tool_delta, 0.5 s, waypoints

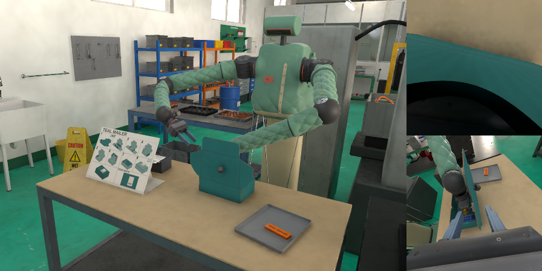R -55 478 1490, 71 56 -43, -54 4 -84, 50. L 123 716 1450, 0 100 -1, -84 1 55, 14. Base. Camera 745, 1 29 96, 100 -2 0

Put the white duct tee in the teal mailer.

R500500500500500500500 L500500508500500500486 B500500500
